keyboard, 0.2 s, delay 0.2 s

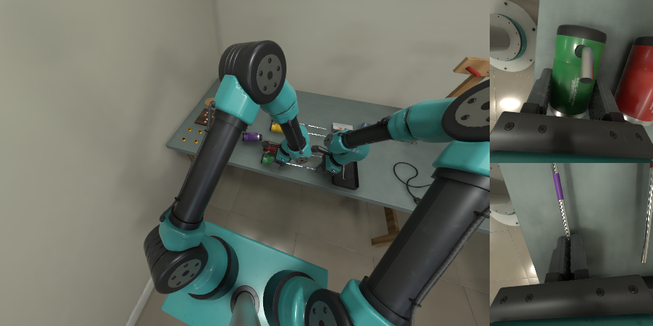R 359 664 415, -29 95 8, 27 0 96, 4. L 148 664 467, -34 94 4, 27 6 96, 49. Camera 1490, 0 82 57, 100 0 0

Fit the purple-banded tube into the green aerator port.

R> a1 x4 L> x14
